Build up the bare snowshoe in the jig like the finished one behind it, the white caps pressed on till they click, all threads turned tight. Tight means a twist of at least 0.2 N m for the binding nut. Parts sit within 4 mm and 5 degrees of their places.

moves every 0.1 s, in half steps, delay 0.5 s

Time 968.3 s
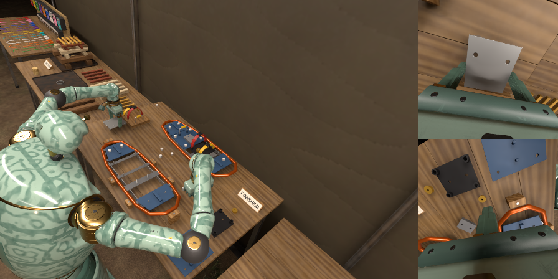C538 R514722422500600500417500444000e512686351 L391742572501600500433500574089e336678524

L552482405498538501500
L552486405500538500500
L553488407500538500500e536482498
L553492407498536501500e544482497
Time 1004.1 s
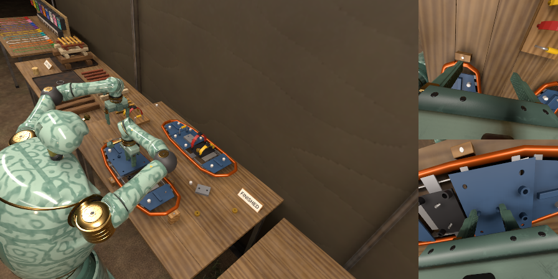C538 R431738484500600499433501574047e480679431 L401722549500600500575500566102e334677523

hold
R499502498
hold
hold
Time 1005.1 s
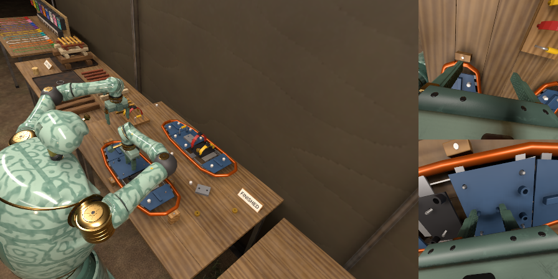C538 R431744485500600500432500573047e480682431 L401722549500600500575500566102e334677523

R502488499 L509502494
R503470497 L524506486
R519460488 L544510476
R541460474 L562514466
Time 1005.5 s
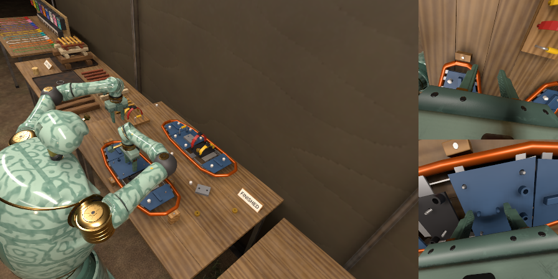C538 R431744485500600500432500573064e480682432 L401722549500600500575500566032e334677523

R565466463 L576518458
R578472453 L584522453
R585476450 L589524449
R588478447e559488426 L589524449
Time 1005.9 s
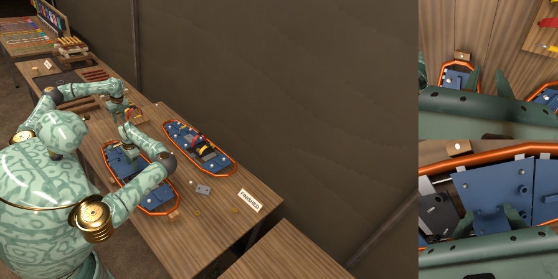C538 R431740484500600500432500573064e482679430 L405723547500600500575500566032e338677524

R589478449e553490424 L592522450
R589478449e545488425 L590522450
R588478447497500499500e540488423 L590524450
R587478447e534488424 L590522450501500497500
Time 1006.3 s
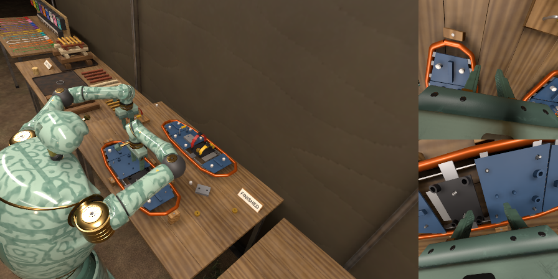C538 R446733476500600500432500573064e494674418 L421728539500600500575500566032e353678524

R587478447e527486424 L590522450
R589476449 L590526450
R579480455 L576530458
R559484465 L550536473
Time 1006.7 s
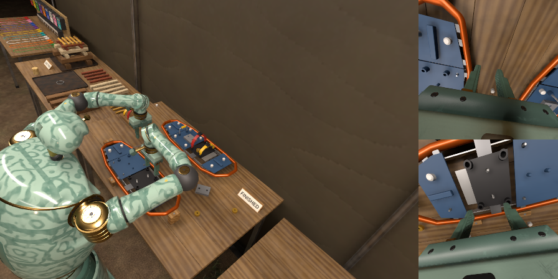C538 R465729466500600500432499573064e504672402 L441733528499600500575501566032e371680519

R536490477 L523530488
hold
L500502500
hold
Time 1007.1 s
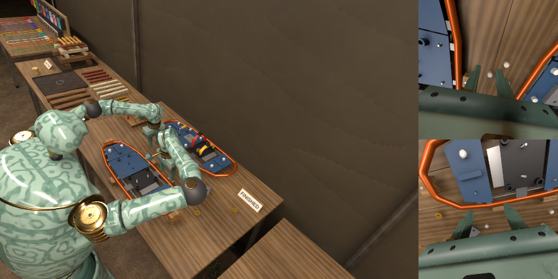C538 R484724455500600500432500573064e510670386 L460739518500600500575500566032e389684510

R500498500
L500506500
L500520500
L499530498
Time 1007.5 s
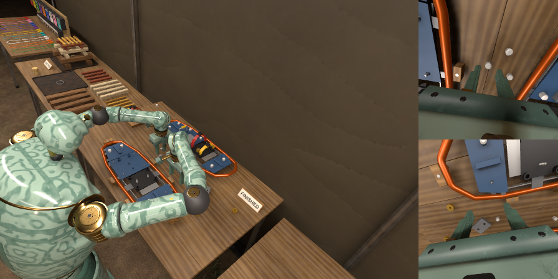C538 R490723451500600500432500573064e510669382 L465744515500600500575500566032e392687508

L497530499
L497522499
L500512500
L500504500
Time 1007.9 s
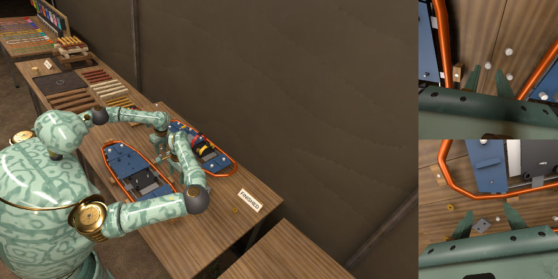C538 R490723451500600499432500573064e510669382 L465745515501600500575500566032e392688508

hold
hold
hold
L499500498500500500467
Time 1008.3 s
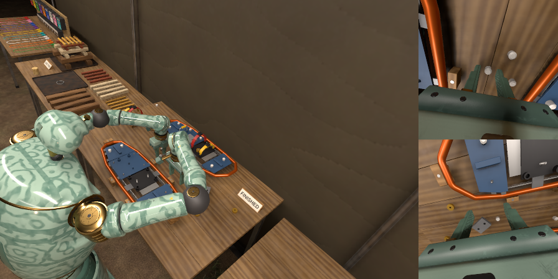C538 R490723452500600499432500573064e510669382 L465751515501600500575500566032e392691508

hold
hold
hold
L497488499
L495470498500502500500
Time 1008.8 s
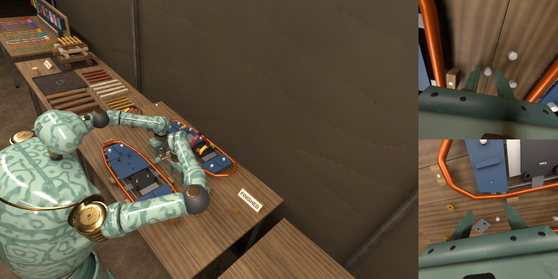C538 R490723452500600499432500573064e510669382 L465751516501600500575500566030e392691508

L484456492500510500500
L465454482501520502500e465466525
L449458475501528502500
L440462470498532501500
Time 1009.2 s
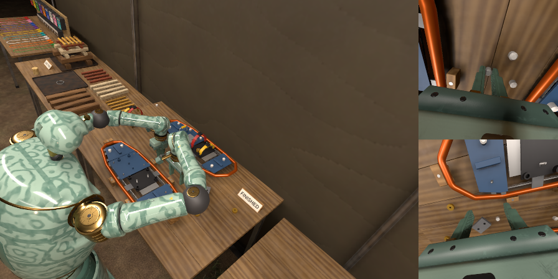C538 R490723452500600499432500573064e510669382 L465750515500600500575500566014e392691508

L435468468498536501500
L435472468499536503500
L435478468499536503500
L435484468498536501500
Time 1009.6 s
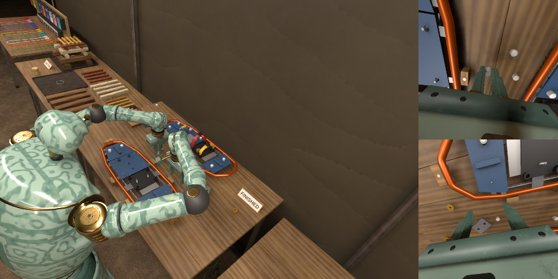C538 R490723452500600499432500573064e510669382 L458742512500600501583499556014e385685513

L435488468498536501500
L435488468499536503500
L437490467501536502500
L434494466500538500500
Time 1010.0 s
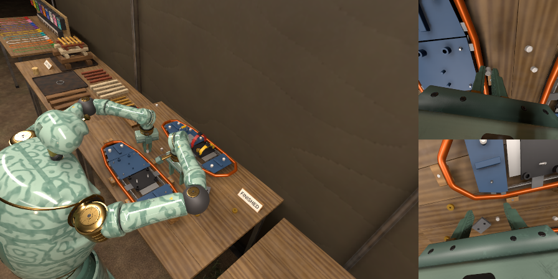C538 R490723452500600499432500573064e510669382 L445736506500600501595499532014e373682519

L434496466498538501500
L435498468499536503500
L435500468499536503500
L435504468499536503500
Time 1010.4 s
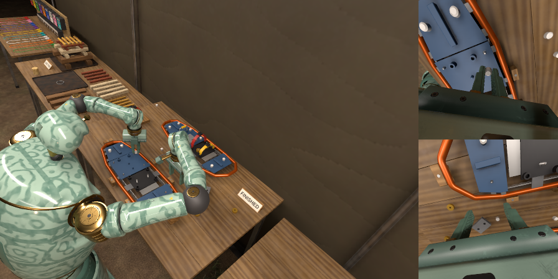C538 R490723452500600499432500573064e510669382 L432733499501600501600499507014e363681522

L446512473498532501500
L462522481500522500500
L478524488500512500500
L489514494
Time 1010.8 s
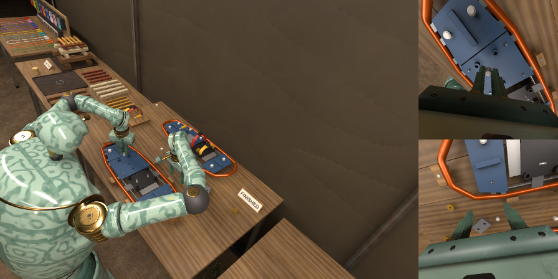C538 R490723452500600499432500573064e510669382 L418733492501600501598500480014e353682524

L497506497500502500500
hold
L499500498
hold
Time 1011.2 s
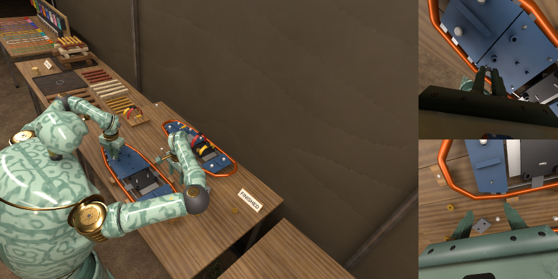C538 R490723452500600499432500573064e510669382 L410737488501600500593500464014e347685525

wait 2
L498506501501500502500
L498514501
L500518500
L500516500
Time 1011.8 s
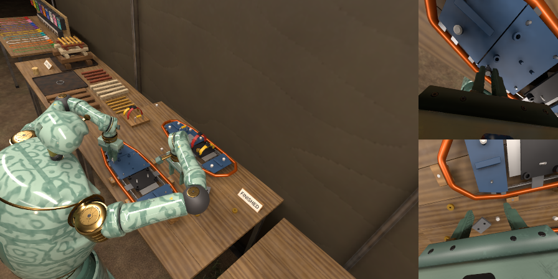C538 R490723452500600499432500573064e510669382 L409738488501600500593500463014e347686525

L500510500
hold
hold
hold
L499498498500500500513
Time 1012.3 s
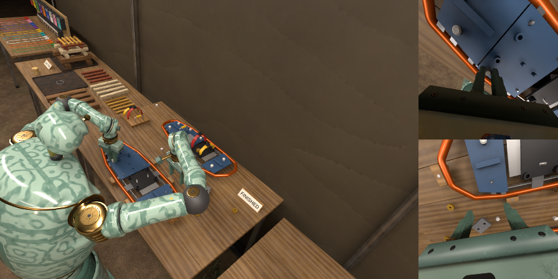C538 R490723452500600499432500573064e510669382 L409741488500600501593500463014e347688525

hold
hold
hold
L500494500
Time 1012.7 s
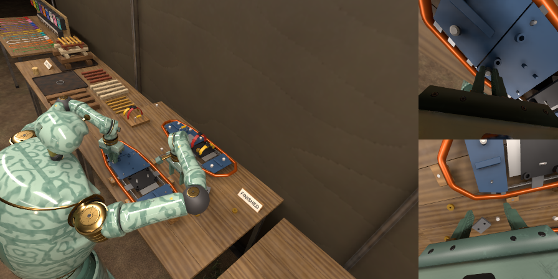C538 R490723452500600499432500573064e510669382 L409742488500600501593500463014e347689525

L499484498
L497480499
hold
hold
hold
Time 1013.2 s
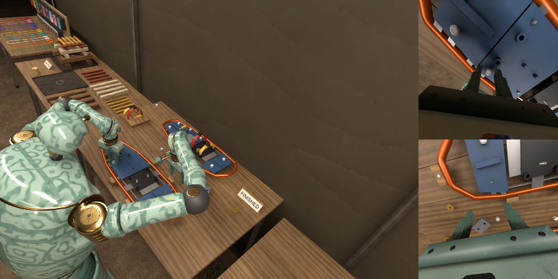C538 R490723452500600499432500573064e510669382 L409741488500600500593500463027e347688525

hold
L500498500500500500473
hold
hold
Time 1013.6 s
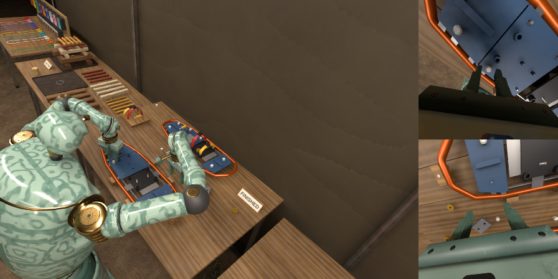C538 R490723452500600499432500573064e510669382 L409739488500600501593500463027e347686525

L499500498
hold
L499506498
L500512500
L500516500
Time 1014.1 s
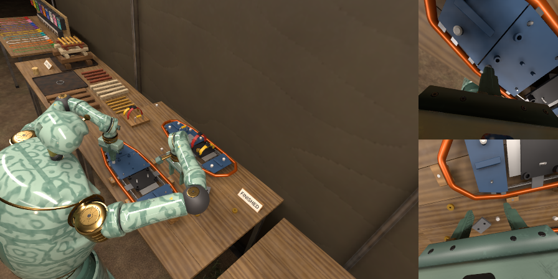C538 R490723452500600499432500573064e510669382 L409739488500600501593500463000e347686525

L499516498
L497522499
L497528499
L497528499
L497524499
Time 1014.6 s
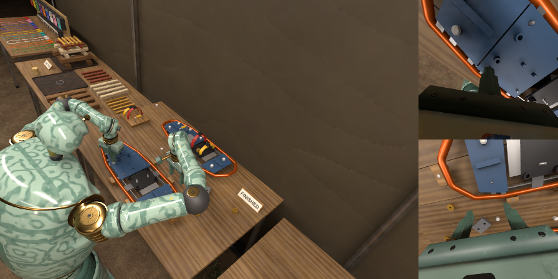C538 R490723451500600499432500573064e510669382 L409740488500600501593500463000e347688525

L497508499
R501500502 L499492498
L499488498
hold
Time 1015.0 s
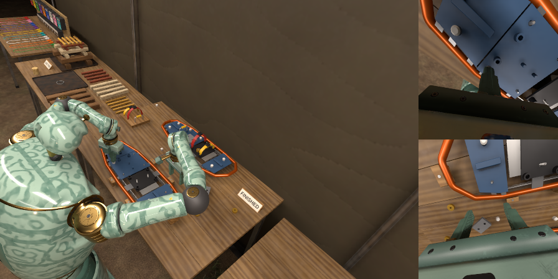C538 R490722451500600500432500573064e510669382 L409741488501600501593500463000e347688524

hold
hold
hold
hold
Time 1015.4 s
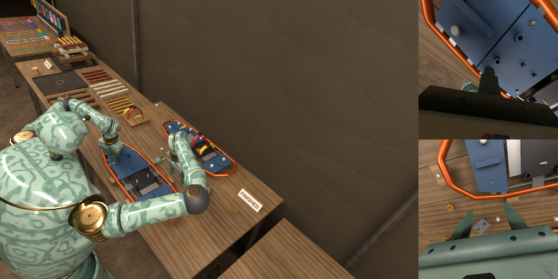C538 R490723452500600499432500573064e510669382 L409740488500600501593500463000e347687525

L499498498500500500527
hold
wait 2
L498506501
L498520501
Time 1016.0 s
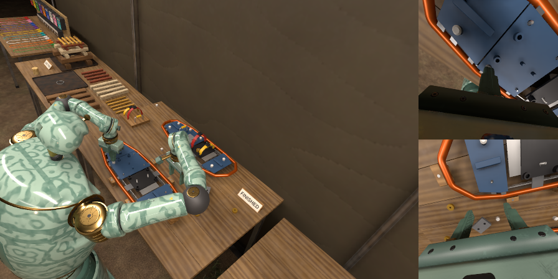C538 R490723451500600499432500573064e510669382 L409739488500600500593500463000e347687525

L500522500
L500512500
L499502498
hold
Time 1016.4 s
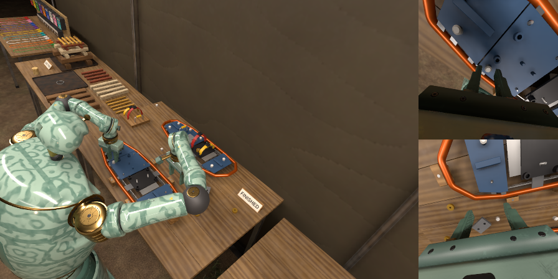C538 R490723451500600499432500573064e510669382 L409740488500600501593500463027e347687525

hold
L499500498500500500473
hold
hold
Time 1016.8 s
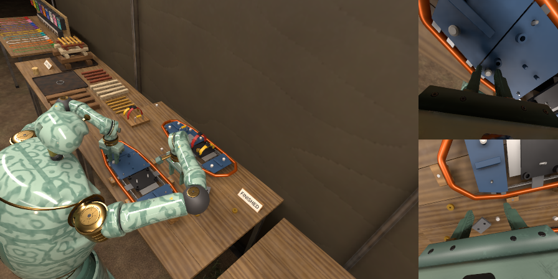C538 R490723452500600499432500573064e510669382 L409743488500600500593500463027e347689525

hold
L498496501
L498492501
L500490500
hold
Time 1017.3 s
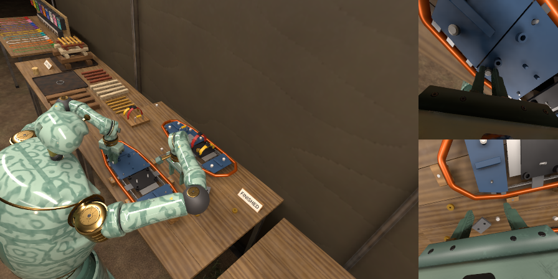C538 R490723452500600499432500573064e510669382 L409743488500600500593500463014e347689525

L499494498
hold
hold
R499498498500500500479 L499496498499500498515
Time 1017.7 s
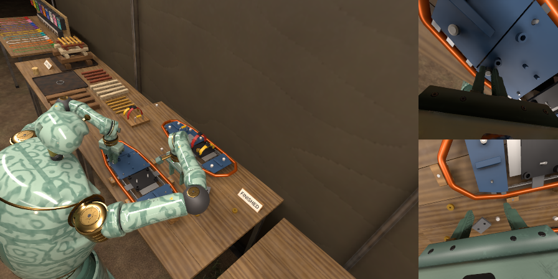C538 R490723452500600499432500573064e510669382 L409742488500600500593500463014e347689525

hold
hold
hold
R507502497500504500500 L497490503
R523506493500510500500 L494472507
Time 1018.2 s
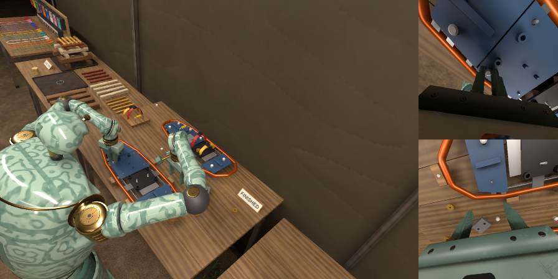C538 R490723452500600499432500573063e510669382 L409742488500600501593501463014e347689525

R541512490500518500500 L486462519
R557518486500526500500 L469464536
R569520483500532500500 L456468557
R578522479500536500500 L445472568
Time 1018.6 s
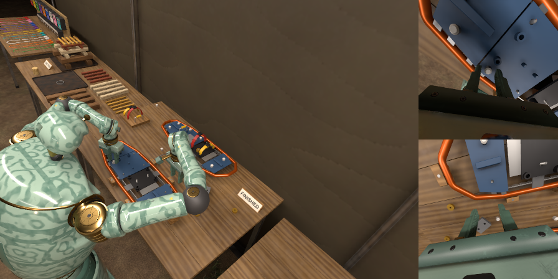C538 R491723451500600499432500573043e510669381 L409741488500600500593500463029e346688525

R583524477500538500500 L441476574
R586526478499538498500 L440476576501500502500
R584524479499538498500 L442476575
R586524478501538497500 L440476576
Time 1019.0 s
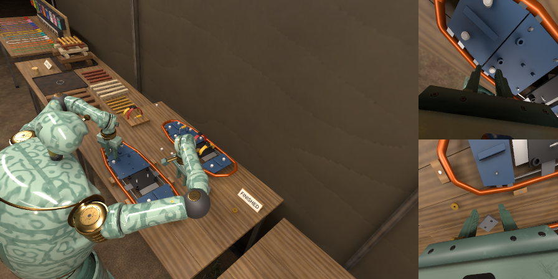C538 R500726449499600499444500583043e512672377 L405734494500600500593500463029e337684524

R586524478502538499500 L440476576
R584524479500538500500 L440476576
R584526479499538498500 L448478569
R584524479499538498500 L459484553
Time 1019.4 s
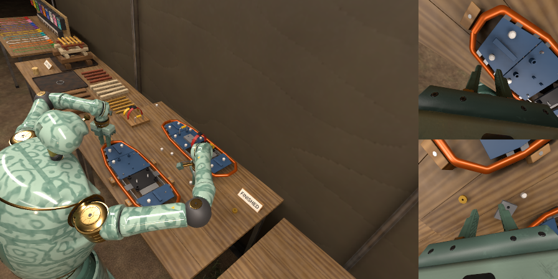C538 R518731445499600499469501595043e513675373 L393729510500600500593500463029e320684521

R586524478501538497500 L474490532
R587524480501538497500 L488494513
R575522482500534500500
R557516487500526500500
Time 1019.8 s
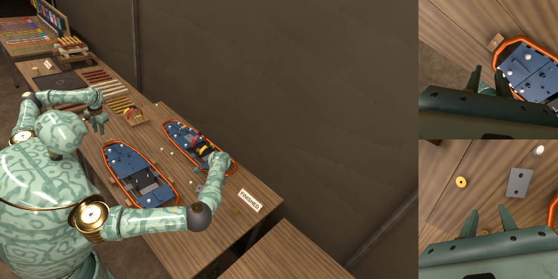C538 R537737441498600500497500600043e513679373 L380724526500600500593500463029e309684516

R536508492501516497500
R514502497
hold
R500498500
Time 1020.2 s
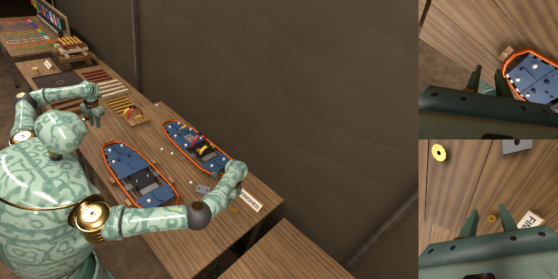C538 R555742437499600500525500597043e513683379 L376722532500600500593500463029e307684515

hold
hold
hold
hold
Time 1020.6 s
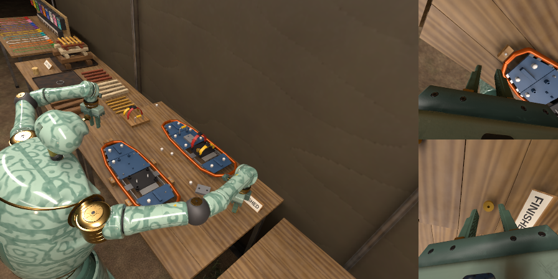C538 R561744435499600500534500594043e512684382 L376722532500600501593501463029e307684515

R499498503
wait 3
R499514498
R500528496
R500534496
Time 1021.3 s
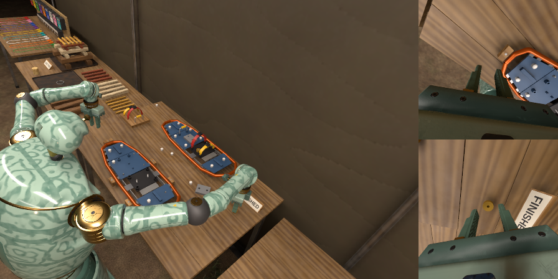C538 R561744436499600501534500594043e512684382 L376722532500600501593501463029e307684515

R499530498
R499518498
R500506500
hold
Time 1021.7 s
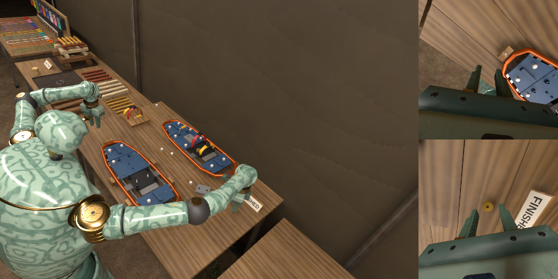C538 R561746436499600500534500594043e512685382 L376722532500600501593501463029e307684515

hold
hold
R499498498498500501460
R499498498498500501460
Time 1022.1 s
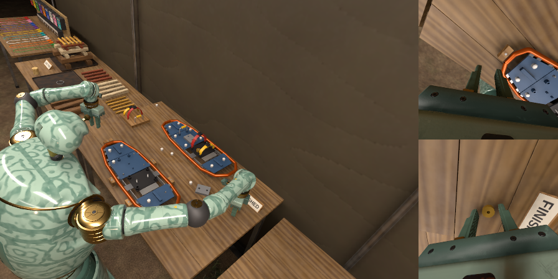C538 R561751435499600500534500594043e512688382 L376722532500600501593501463029e307684515

R498500501500500500475
hold
R497488499
R497470499
R483456505500494500500
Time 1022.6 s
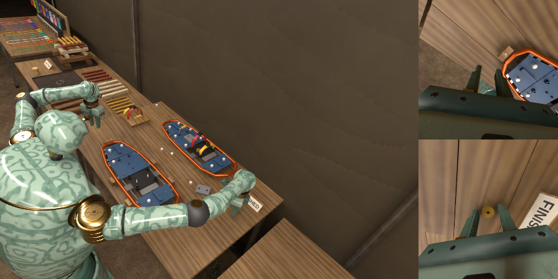C538 R561751435499600500534501594025e512688383 L376722532500600501593501463029e307684515

R456452514500484500500
R433456521500476500500
R414462528500470500500
R404470530500466500500
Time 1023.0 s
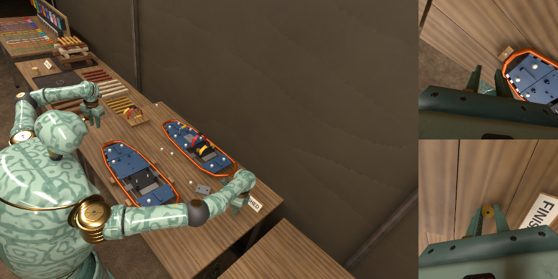C538 R561750435499600500534500594025e512686382 L376722532500600500593501463029e307684515

R401472532499466503500
R399476533499466503500
R398480535501464502500
R398484535501464502500
